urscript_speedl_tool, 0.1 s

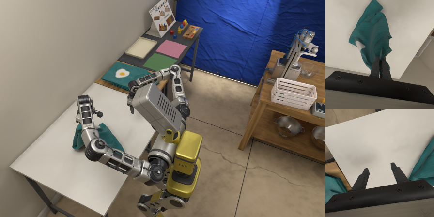R -146 1244 1159, 0 100 0, -41 0 -91, 62. L -394 1097 885, -12 99 6, -42 0 -91, 5. Base. Camera 1385, 3 73 68, 100 -4 0

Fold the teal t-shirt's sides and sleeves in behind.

speedl(in_tool([0.000, 0.000, 0.000, 0.00, 0.00, 0.00]), a=5) # right
rq_move(111) # right
speedl(in_tool([-0.098, 0.027, -0.032, -0.03, -0.12, 0.01]), a=5) # left
rq_move(255) # left
set_base([0.000, 0.000, 0.00])
